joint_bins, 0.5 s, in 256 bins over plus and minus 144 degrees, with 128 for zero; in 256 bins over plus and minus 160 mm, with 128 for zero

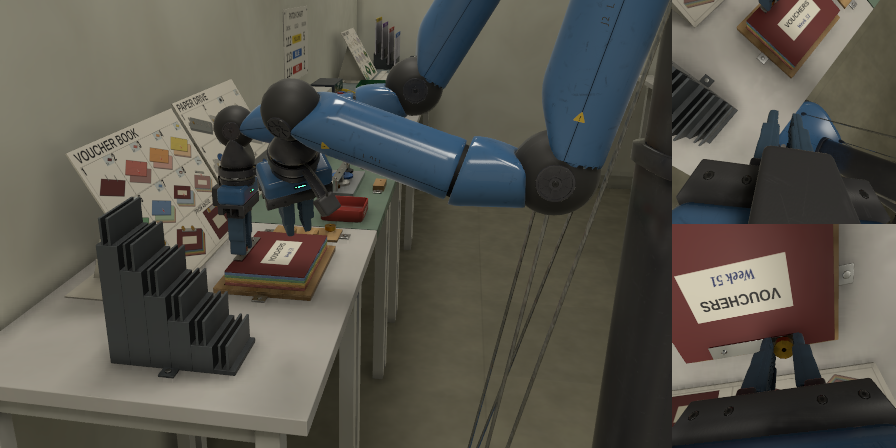R joints 5 22 62 0 -83 7, 558 -256 65, 0 0 -100, 21 98 0, 24. L joints -17 5 102 31 -95 -47, 445 -18 194, 0 -53 -85, -94 -28 18, 16. Torso joints 801. Base. Camera 415 933 533, -3 -94 -34, -100 3 0

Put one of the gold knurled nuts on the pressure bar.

128 128 127 128 129 133 1 128 128 128 128 128 128 42 128 128 128 128
